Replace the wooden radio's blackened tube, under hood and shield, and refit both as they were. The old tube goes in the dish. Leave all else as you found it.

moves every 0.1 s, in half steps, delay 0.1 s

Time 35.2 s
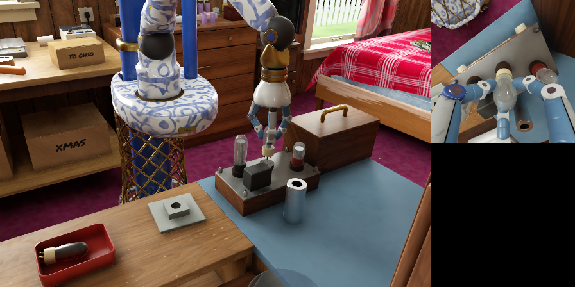C530 R534606448500600500583500444025t500481645i520512646m484510646e478499487

R497510497
R497510497
R500510497
R501510499
R500510500
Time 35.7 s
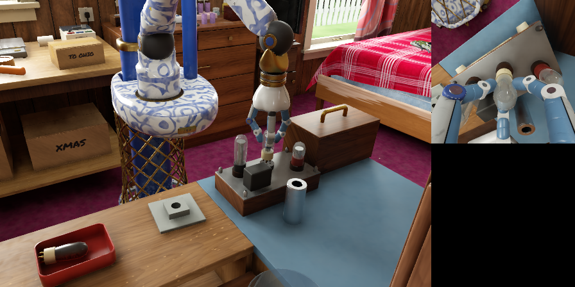C530 R534609447500600500583500444025t500481645i520512646m484510646e479500485

R499510501
R500512500
R500512500
R500510500
R500510500
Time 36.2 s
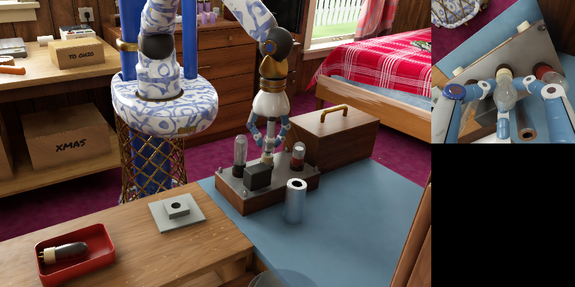C530 R533612447500600500583500444025t500481645i520512646m484510646e480501484

R500510500
R499512501
R499514501
R501500499500500500500
R500500500
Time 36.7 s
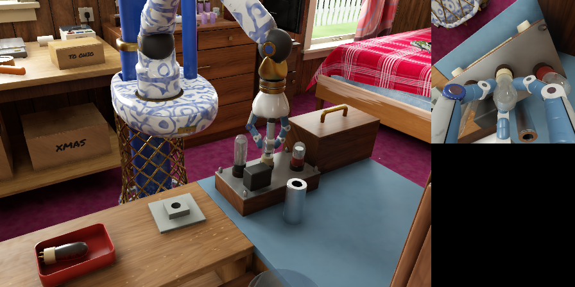C530 R533613447501600500583499444025t500481645i520512645m484510646e480501484

hold
hold
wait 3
R500498500500498503500
R500496500
R500496500500500500500
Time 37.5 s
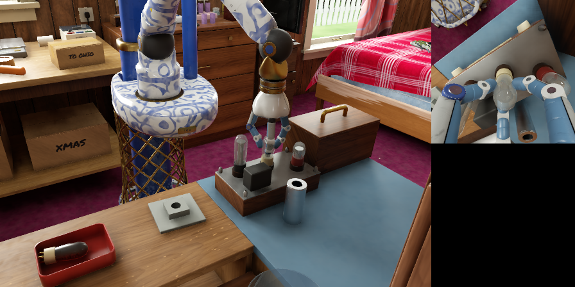C530 R534613447500600500583500445025t500481645i520512645m484510646e480501484

hold
hold
Rt500513494i481490491m518490490
Rt500501500i499500500m501500500
Rt500499500i501500500m499500500
R499494499t500499500i501501500m499500500
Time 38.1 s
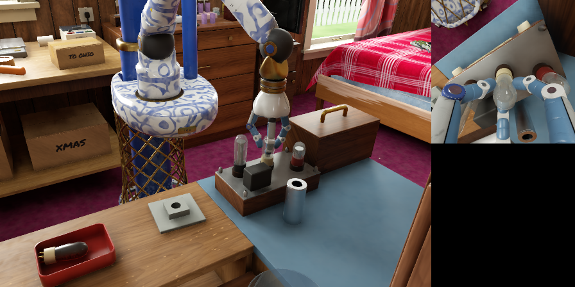C530 R534612447500600500583500445028t500480646i521513646m482510647e480501484

R500476500t500499499i501501499m499500499
R500456500t500498499i501501499m498501499
R504442487t500490500i507504500m491506500
R508442467t500484501i512506501m486508501
R517470442t500482501i515508501m484509501
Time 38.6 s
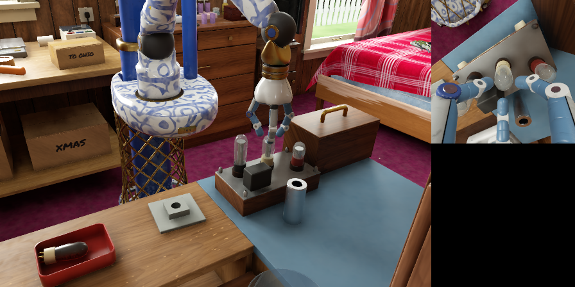C530 R534602445500600499583500445040t500473646i526515646m477513646e478499487

R524504422i510505500
R528522412i505502500
R526522411m497502500
R524522417
R521520425
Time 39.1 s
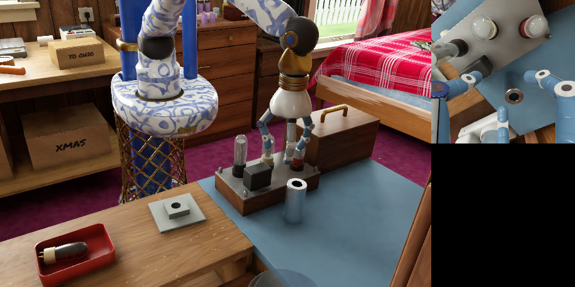C530 R541604421500600501583501445069t500458646i537521647m463521647e485513473

R518516444
R512512460499502499500
R506506478
R501502493
hold
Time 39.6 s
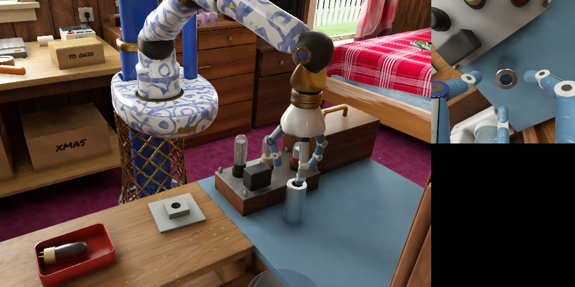C530 R544606412500600501583500444069t500458646i537521647m463521647e489522468

R500500500
R500502500t500502500i497499500m503499500
R503518500t500505500i495498500m505497500
R506536500497498500500
R506552500t500505500i496498500m505497500
R503556500t500505500i496497500m505497500
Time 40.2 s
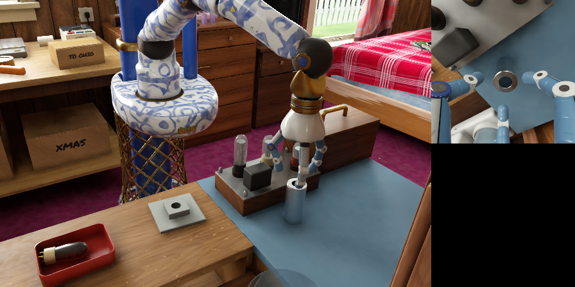C530 R545612412500600499583500445060t500462646i533519647m467519647e490525467

R501548499t500505500i496497500m505497500
R500536500t500505500i496497500m505497500
R499520501t500505500i496498500m505497500
Rt500505500i496498500m505497500
Rt500505500i496498500m505497500
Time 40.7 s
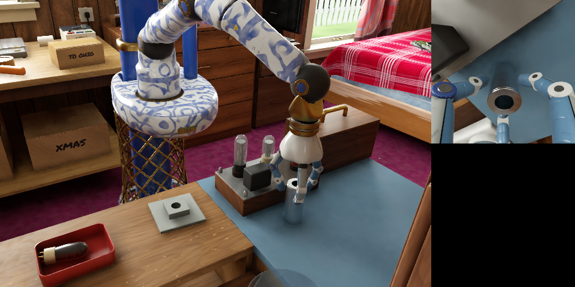C530 R545622412500600499583499445047t500469646i528516647m474515647e491528465

Rt500505500i496498500m505497500
Rt500505500i499500500m501500499
Rt500503499i495497498m506497497
Rt500507497i489493495m512493494
Rt500511495i482490492m518489492
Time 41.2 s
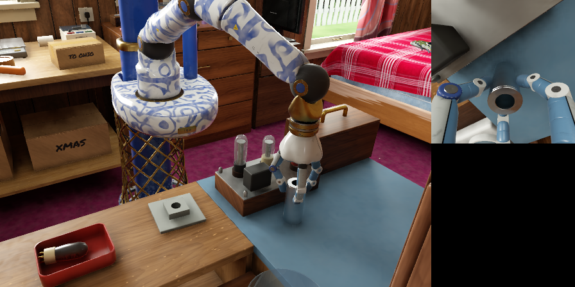C530 R545622412500600499583499445040t500474647i526515647m477514647e491528465

Rt500512495m518490492
hold
R500496500
R500480500
R499462501
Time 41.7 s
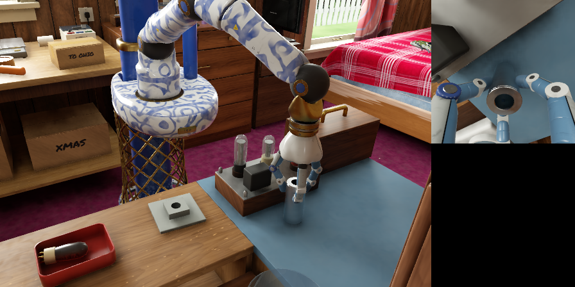C530 R545622412500600499583499445037t500474646i525514646m478513646e491528465

R496438510
R494422522
R488414540
R482416559
R477420571e462428549
